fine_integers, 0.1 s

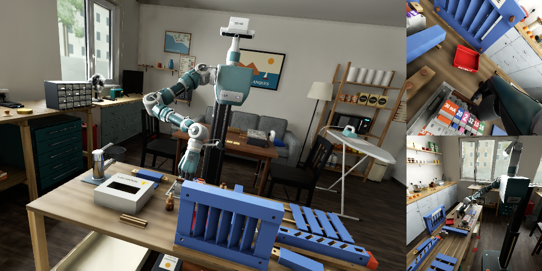R 494 -152 88, -25 0 -97, 95 -21 -24, 0, tips 15 38 124, 16 56 126, 7 45 63, -10 42 56, -22 42 51. Base. Camera 1271 -149 546, -96 3 -29, -1 99 14
49393,-15234,8789,-23045,-18693,2883,0,1545,3814,12416,1600,5609,12558,676,4460,6262,-1037,4197,5633,-2191,4160,5117,0,0,0

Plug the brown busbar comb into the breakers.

49384,-15190,8582,-23113,-18742,2810,0,1640,4851,12096,1872,4365,12139,673,4457,6244,-1058,4217,5623,-2120,4081,5165,1,2,-3
